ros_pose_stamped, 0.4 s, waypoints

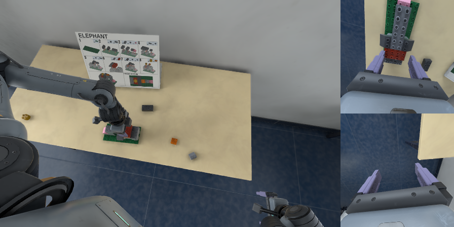R 329 -330 137, 0 0 -100, 84 54 0, 94. L 250 337 111, 0 0 -100, 86 51 0, 65. Base. Camera 205 34 864, 29 22 -93, 60 -80 0
right_pose: {position: {x: 0.3294, y: -0.3301, z: 0.1373}, orientation: {x: -0.479, y: -0.878, z: -0.002, w: 0.000}}
right_gripper: {position: 0.0940}
left_pose: {position: {x: 0.2500, y: 0.3370, z: 0.1110}, orientation: {x: 0.492, y: 0.870, z: -0.001, w: 0.002}}
left_gripper: {position: 0.0648}
base: {forward: 0.0000, left: 0.0000, turn_left: 0.000}

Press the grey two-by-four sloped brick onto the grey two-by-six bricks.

right_pose: {position: {x: 0.3294, y: -0.3300, z: 0.1371}, orientation: {x: -0.479, y: -0.878, z: -0.002, w: 0.000}}
left_pose: {position: {x: 0.2900, y: 0.3969, z: 0.1235}, orientation: {x: 0.492, y: 0.870, z: -0.001, w: 0.001}}
base: {forward: -0.0001, left: 0.0000, turn_left: 0.000}
